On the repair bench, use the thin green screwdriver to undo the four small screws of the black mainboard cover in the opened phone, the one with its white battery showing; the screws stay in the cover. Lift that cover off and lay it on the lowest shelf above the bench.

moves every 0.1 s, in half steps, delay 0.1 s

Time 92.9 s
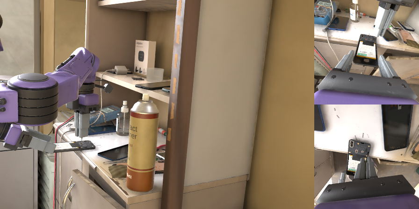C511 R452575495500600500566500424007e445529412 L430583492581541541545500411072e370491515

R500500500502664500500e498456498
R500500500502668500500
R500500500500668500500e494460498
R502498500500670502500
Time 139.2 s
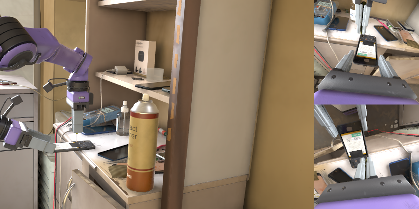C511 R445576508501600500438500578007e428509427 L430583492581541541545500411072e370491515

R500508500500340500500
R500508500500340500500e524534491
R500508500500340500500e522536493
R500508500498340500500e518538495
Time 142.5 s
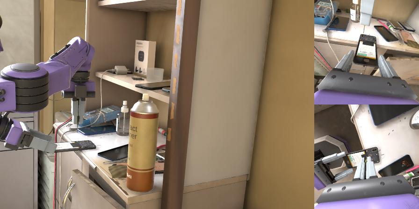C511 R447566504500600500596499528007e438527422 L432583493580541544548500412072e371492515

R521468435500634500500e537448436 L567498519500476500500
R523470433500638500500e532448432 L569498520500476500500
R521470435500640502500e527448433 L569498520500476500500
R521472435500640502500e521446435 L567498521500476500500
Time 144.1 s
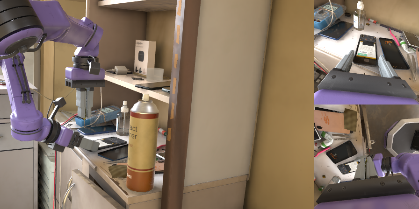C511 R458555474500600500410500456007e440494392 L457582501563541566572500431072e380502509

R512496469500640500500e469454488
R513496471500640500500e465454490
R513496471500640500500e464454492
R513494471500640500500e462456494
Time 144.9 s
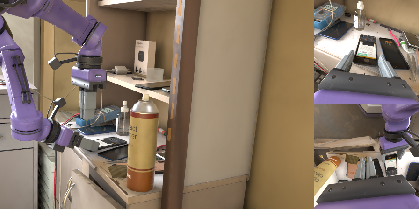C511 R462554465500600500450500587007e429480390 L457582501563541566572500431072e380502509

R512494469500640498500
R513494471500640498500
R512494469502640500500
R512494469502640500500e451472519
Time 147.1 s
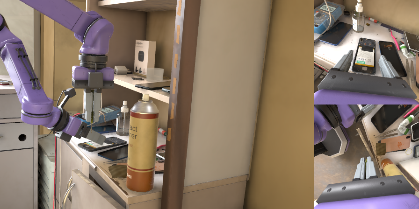C511 R466552454501600500594500534007e411470396 L462578506558554561572501431076e376502517

L553504553469500528497
L551508549475500521497
L546512542483502515497
L534510528490502507497
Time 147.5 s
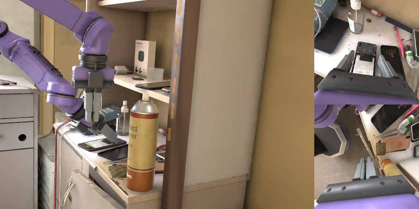C511 R466552454501600500594500534007e411470396 L470579514550569552572500431070e376508523

L519506515496502502497
L506502506498500500497
L502500502500500500497
L500498500500500500497
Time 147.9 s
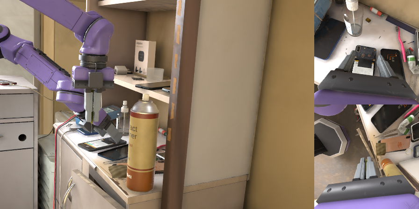C511 R466552454501600500594500534007e411470396 L472580516549571551572500431064e376510523

L500500500500500500497
L500500500500500500497
L500500500500500500497
L500500500500500500497
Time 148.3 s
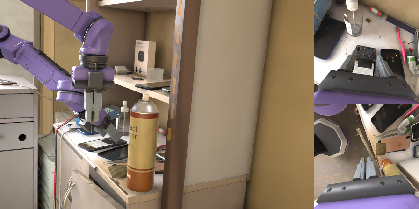C511 R466552454501600500594500534007e411470396 L472580516549571551572500431058e376510523

L500500500500500500497
L500500500500500500497
L500498500500500500497
L500498500500500500497
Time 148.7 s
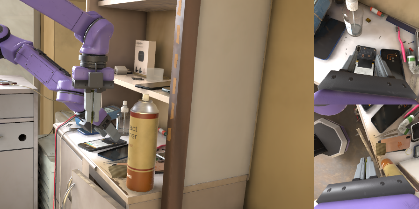C511 R466552454501600500594500534007e411470396 L472580516549571551572500431052e376510523

L500500498
L500506498500500500497
L500512498
L500514500
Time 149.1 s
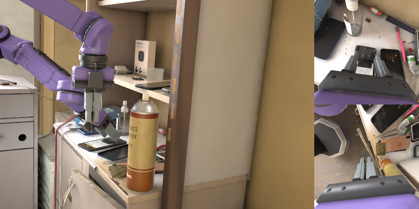C511 R466552454501600500594500534007e411470396 L472581516549571551572500431047e376510523

L500514500500502500500
hold
hold
hold
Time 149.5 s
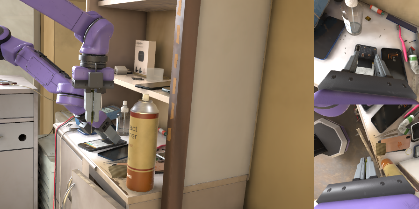C511 R466552454501600500594500534007e411470396 L473582516550571550572500430047e377511523

L498502500500500500497
hold
hold
L498504500500500502497
hold
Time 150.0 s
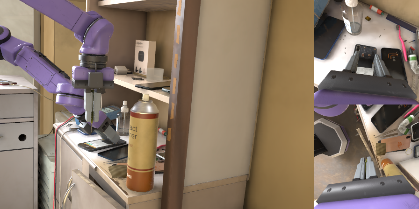C511 R466552454501600500594500534007e411470396 L472582515550570550571499430043e376511524

L500504500500500502497
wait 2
L500498500
L500492500
L500486500
L500480500
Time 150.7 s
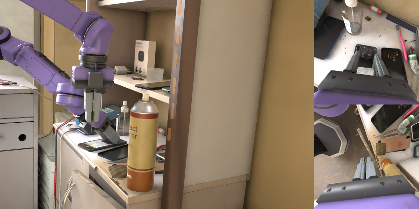C511 R466552454501600500594500534007e411470396 L472582515549571550571500430042e376510523

hold
hold
hold
hold
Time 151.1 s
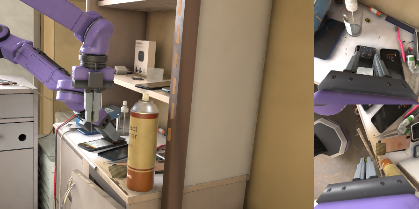C511 R466552454501600500594500534007e411470396 L472580515549571550571500430042e376509523

L479478489
L461456478
L448432471500502500500
L450414473500506500500
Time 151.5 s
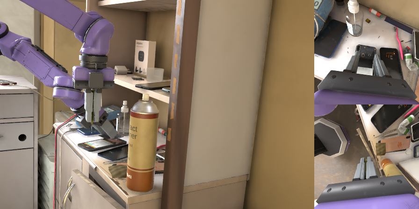C511 R466552454500600500594500534007e411470396 L468574513550571550571500430042e373505525

L467392478500514500500
L483372487500520500500
L495356490500524500500
L502348492500528500500
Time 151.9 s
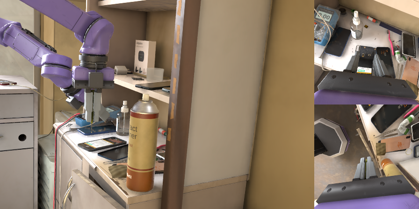C511 R466552454500600500594500534007e411470396 L464557510554571546565500424042e365496527

L504348494500528500500
L510354497500528500500
L528382507500522500500
L551416517500516500500
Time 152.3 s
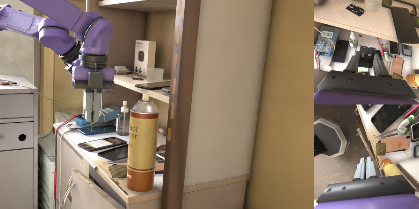C511 R466552454501600500594500534007e411470396 L466534510560571537553500415042e359491528

L578454532500510500500
L598482543
L611498550
L611508550
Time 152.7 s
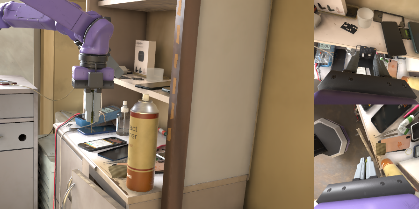C511 R466552454501600500594500534007e411470396 L479529515561571535549500413042e366494524

L588520539
L561528527
L533524516
hold
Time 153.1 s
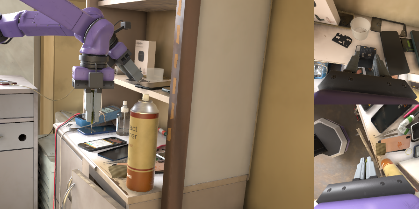C511 R466552454501600500594500534007e411470396 L491532521561571534549500413042e375501518

L506506504
hold
hold
hold
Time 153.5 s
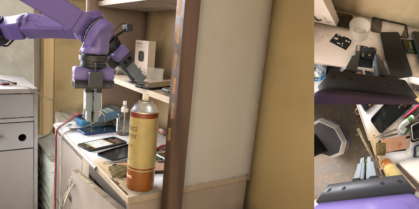C511 R466552454501600500594500534007e411470396 L491533521561571535549500413042e376501518

L500504500
L500508500
hold
L500508500500500500509
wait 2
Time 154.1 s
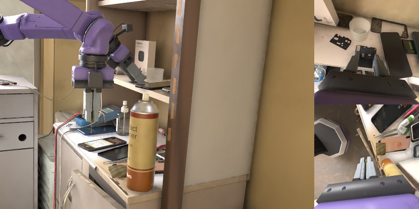C511 R466552454501600500594500534007e411470396 L492533521562570535549500413051e375501518

hold
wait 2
L492494500
L480480493
L447478473
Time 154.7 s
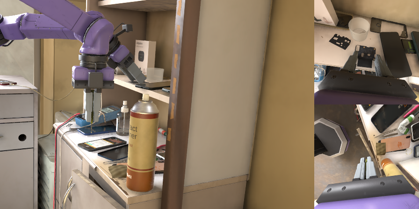C511 R466552454500600500594500534007e411470396 L491532521562571535549500413051e375501519

L413480452500500500500
L389496438502502498500
L382512434504504494493
L387530440507508486500e417460550
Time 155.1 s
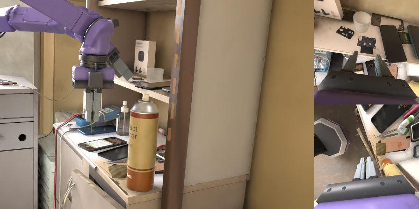C511 R466552454500600500594500534007e411470396 L477530513563569535549500413044e364493525

R498500504 L397544443511510475493e422474548
R493500526 L405558449514514467500
R485498553 L411566449516516463494
R480498575 L415568450518518461500
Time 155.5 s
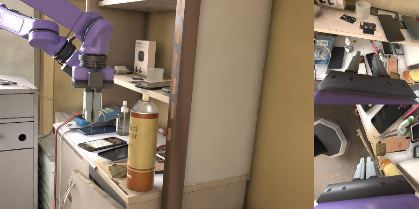C511 R465552457500600500594500534007e411471398 L462538504575556536543500410031e353490532

R476498585 L419568450518518459495
R475500589 L431564450518516459500
R475500589 L447558447518512457494
R475498589 L469552446516508455500
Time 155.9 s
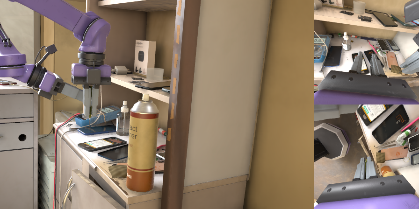C511 R462552470501600499594500534007e411474407 L451548497587534534536501407020e352491534

R475498587 L485548443516506453500
R475498589 L495544442516504453500
R474498585 L497540444516504455500
R481500563 L498528458510502465500
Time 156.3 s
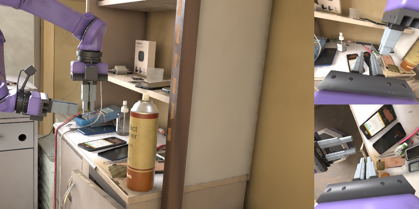C511 R458551484500600499594500534007e411480417 L449555489594509534534501406020e366492522

L499516474
hold
hold
hold
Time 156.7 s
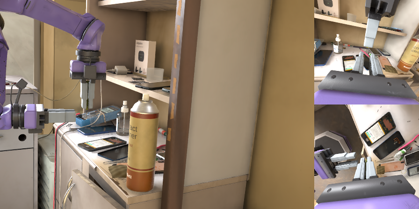C511 R456551488500600500594500534007e410482419 L449557486594500534534500406020e372493515

hold
L525498511502500502500
L547496520
L557496525
L553498521
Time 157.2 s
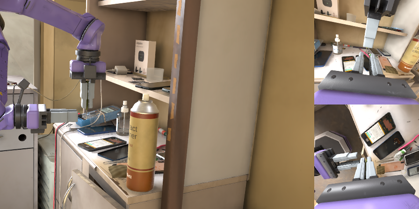C511 R456551488501600500594500534007e410482419 L453557487594500534534501406020e372495517

L535498514
L518498507
hold
hold
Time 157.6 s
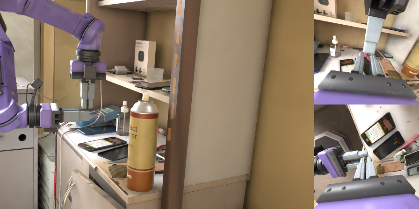C511 R456551488501600500594500534007e410482419 L458557489594500534534501406020e372496518

hold
L500500500500500500480
hold
hold
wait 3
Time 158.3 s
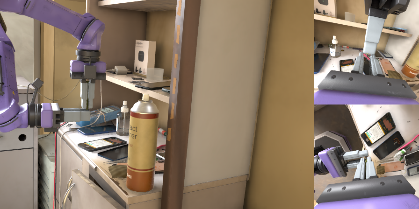C511 R456551489500600500594500534007e410482419 L458557490594500533533501406001e372496519

hold
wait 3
R500500500500500500512
hold
hold
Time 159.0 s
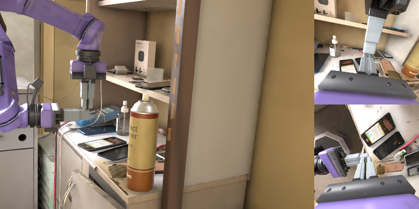C511 R456551488500600500594500534019e411482419 L458557490594500534534501406000e372496519

hold
R500498500 L498502500508500502500
R500494500 L498504504520500507500
R500492500 L496508508533500510500
R500488500 L497508512541500514500e502478468
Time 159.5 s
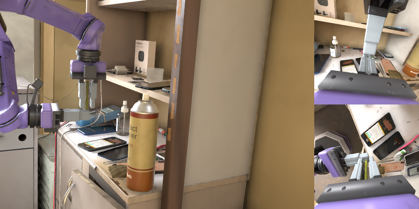C511 R456551489500600500594500534019e411482419 L458557490594500534533506406000e372495517

R500488500 L495510512545500516500
R500488500 L495510512545498516500
R500488500 L497510510545498516500
R500488500 L497510512545498516500
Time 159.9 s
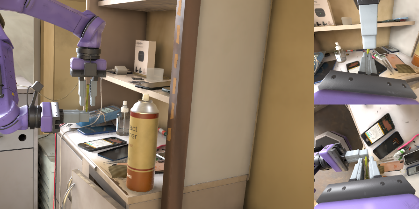C511 R456549489500600500594500534019e410482419 L457559492594500534532531410000e373492512

L497508510539500514500
R498494500
hold
hold
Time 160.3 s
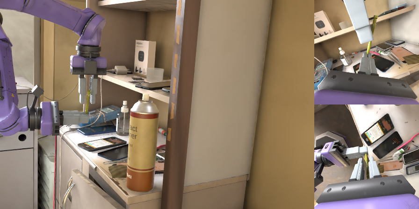C511 R456548489500600500594500534019e410481419 L457560493594500534530549418000e373490509

R500500500
hold
R500500500500500500481
hold
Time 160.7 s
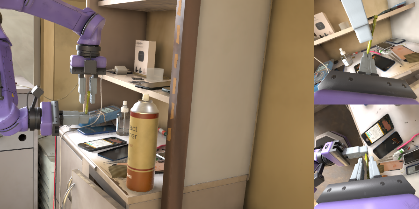C511 R456548489500600500594500534004e410481419 L457560493594500534529550419000e373490508

hold
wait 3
L500500500500500500528
hold
hold
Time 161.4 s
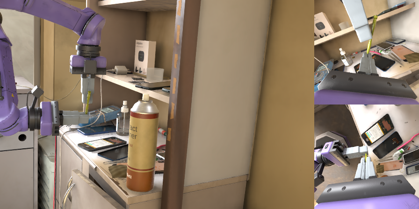C511 R456548489500600500594500534004e410481419 L457560493594500534529550418028e373490508

hold
L486500495
L457500486498500500500
R502508506508502502500 L441500483492500498504
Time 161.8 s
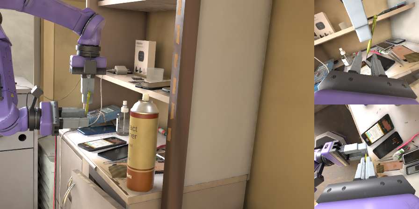C511 R456548489500600500594500534004e410481419 L455560493594500534529550418028e373489508

R507522518522506505500e521498481 L443500489480498497500
R514538529536510508500 L458500500468498494505
R518548537545512512500 L472502507458498492500
R520550541549514511500 L479502513454498492505e479508551
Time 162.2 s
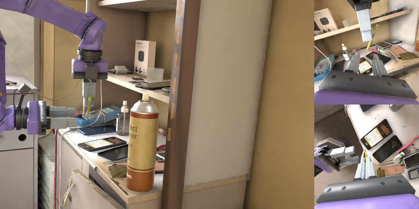C511 R458553492497599515595499530004e414481416 L447560492594503534531537413037e370488511

R518550541551514511500 L481502515451498491500
R518548541553514511500 L481500515451498491505
R518548541553514513500 L483502513451498491500
R522548541553514513500 L487502513460498494500
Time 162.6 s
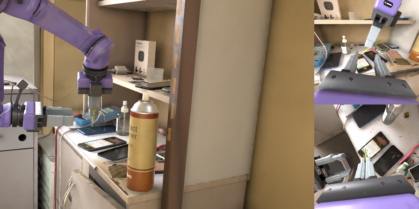C511 R460560499492591541597498523004e421482410 L444560494594507534533512406047e366490520

R522548541553514511500 L490502509474500495500
R526548541553514511500
R530548540553514509500
R540550540553514509500
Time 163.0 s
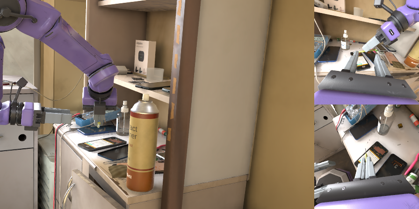C511 R464568505490576565599499516004e433490404 L443560495594509533533500406047e364492524

R550552541552514507500
R558552541552516505500
R564552541552516503500
R560544531544516504500
